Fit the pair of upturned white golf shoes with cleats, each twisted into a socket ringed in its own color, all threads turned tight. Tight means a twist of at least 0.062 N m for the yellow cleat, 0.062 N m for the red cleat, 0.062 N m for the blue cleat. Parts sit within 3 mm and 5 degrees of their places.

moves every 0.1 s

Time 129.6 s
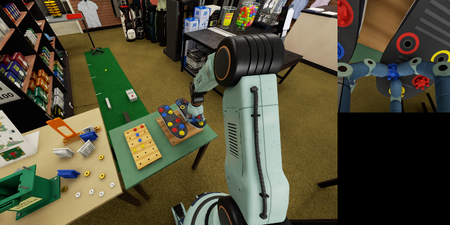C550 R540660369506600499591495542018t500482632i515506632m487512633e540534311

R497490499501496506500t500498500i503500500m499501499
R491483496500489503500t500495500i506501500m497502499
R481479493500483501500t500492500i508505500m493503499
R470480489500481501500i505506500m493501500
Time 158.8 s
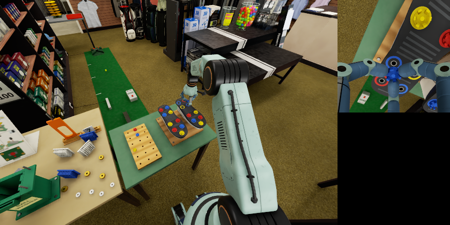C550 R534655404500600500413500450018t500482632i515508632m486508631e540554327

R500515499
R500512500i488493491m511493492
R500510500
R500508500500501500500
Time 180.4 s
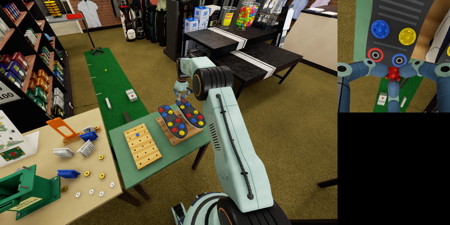C550 R522651412500600500404499474018t500482632i515509631m486508631e534562330

R525506513500490500500
R515504508501491500500
R508502504501493499500
R503501501
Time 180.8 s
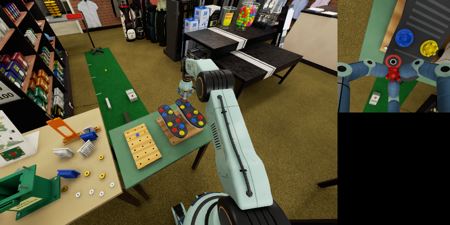C550 R528653415500600500407500462018t500482631i515509632m486508631e538566333

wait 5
R499500500
hold
hold
hold
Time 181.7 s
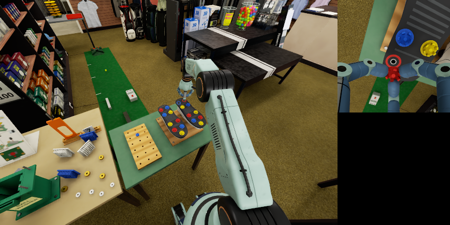C550 R528653415500600500407501462018t500482631i515509632m486508631e538566332

R500508500t500508495i488493492m512495493
R500515499
R500516500
R500512500m512495492
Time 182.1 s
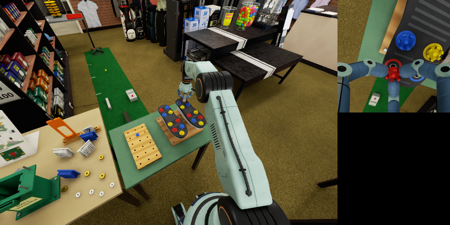C550 R528658415500600500407500462018t500482631i515509631m486508631e537568333

R500510500
R500508500500501501500
R500504500500508500500
R500500499500516500500
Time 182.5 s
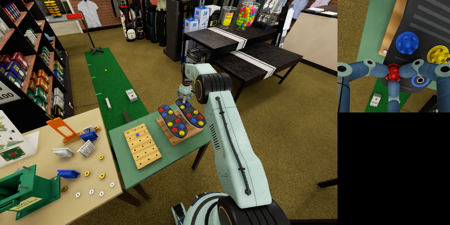C550 R528661415500600500406500467018t500482631i514509631m486508631e537570334

R499497500498526499500
R499493500497536497500
R499493500497546496500
R499494500498551496500
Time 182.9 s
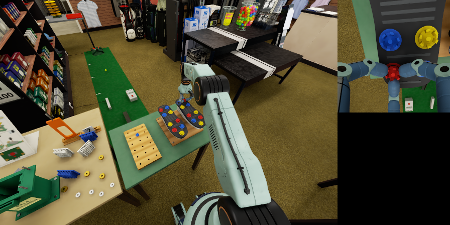C550 R528660415502600496402503518018t500482632i514509632m486508632e537573334

R499494500499554496500
R499495500501555496500
R499495500502555496500
R498495500502555496500
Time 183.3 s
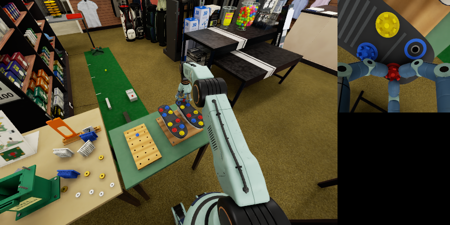C550 R528660415504600494446507584018t500482632i514509632m486508632e537576335

R498495500502555497500
R498495500502555497500
R498495500502556496500t500509494m514495490
R498496500502555496500
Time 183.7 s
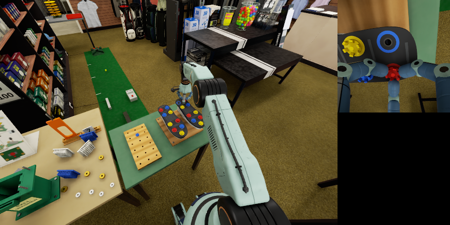C550 R528660415503600494526505596018t500482632i514509632m486508632e537577335

R498496500502555496500m514494490
R498496500502554496500
R498496501502555496500i488493491
R498496501502555496500
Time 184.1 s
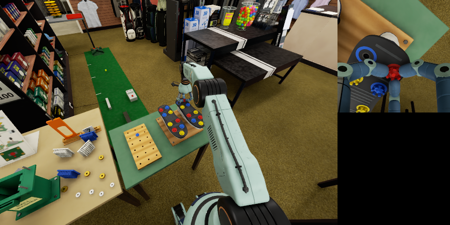C550 R528661415504600493589500546018t500483632i515509632m486510633e537577336

R498496501502555496500
R499496501502551496500
R499496501502533498500t500507496i486495490m512489489
hold
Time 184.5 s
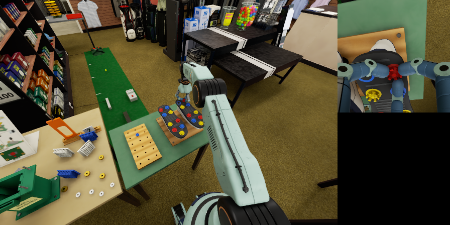C550 R528660415503600494598495480018t500484631i516507633m489514633e537577336

Ri485498490m510485488
hold
Rt500505498i488499493m509491492
R499494501503500502500t500502499i496500498m503496498
R498491500506499503500t500499500i501500500m499500500
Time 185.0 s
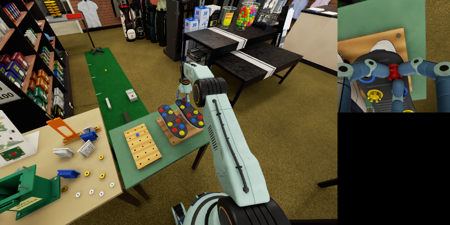C550 R528660415502600495598497478019t500484631i516507633m489515633e537575335

R494484496505489502500t500496500i503501500m497501500
R488480492502478501500t500494500i506502500m496503499
R478479485501473501500t500493501i506504500m492501500
R469479479500472500500i504504500m493499500
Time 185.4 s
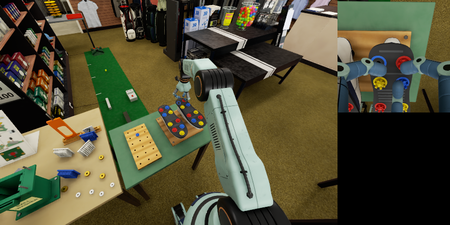C550 R523652411500600500600500505028t500478631i520509633m484516633e535562330

R461482474500472500500t500497501m494497500
R456486470499472500500i500502500
R454490469499473500500
R455494469500473500500m499499500
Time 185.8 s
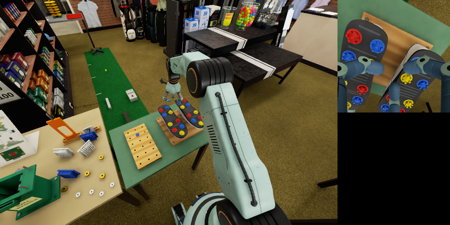C550 R505646399500600500589500545033t500475632i522512633m479513633e527551322

R453496468500472501500
R453498467499472501500
R453501468499473500500
R453503469500473500500
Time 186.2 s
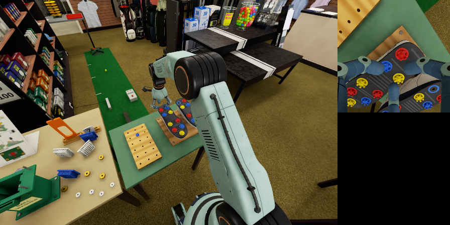C550 R484645385500600500563500578034t500475632i521512633m478513633e517546315

R453507469500473500500
R454510469499473500500
R456515469499473501500
R457520471500473501500
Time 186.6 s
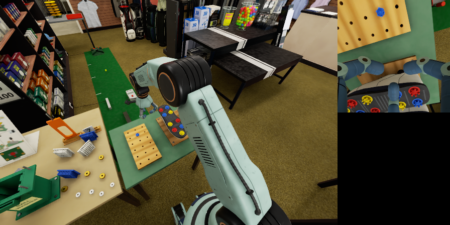C550 R464650371500600500526500597034t500475632i521512633m478513633e508546310

R461527473500473501500
R466534477500473500500
R474541483500473500500
R483545488499473501500
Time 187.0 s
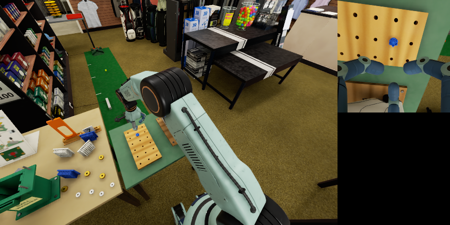C550 R449664361501600501484500599034t500475632i521512633m478513633e497554309

R491542493499473501500
R496534497500473501500
R498523499500475501500
R500514500500478501500
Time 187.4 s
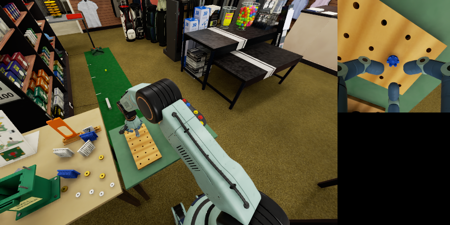C550 R446679359500600500447500585034t500475632i521512633m478513633e493563311

R501506500500487500500
R500501500
hold
hold
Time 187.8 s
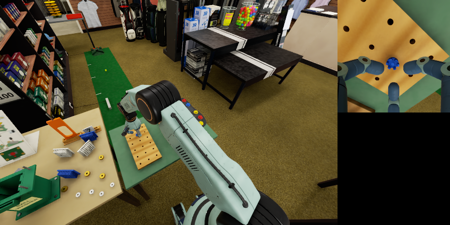C550 R446681359500600500437500578034t500475632i521512633m478513633e493564311

R500508500
R500516500
R500518500
R500513500
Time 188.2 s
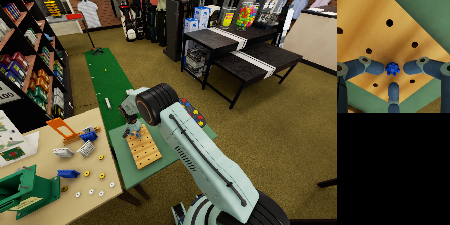C550 R446686359500600500437501578034t500475632i521512633m478513633e492568312

R501509500
R500506501
R500503501
hold
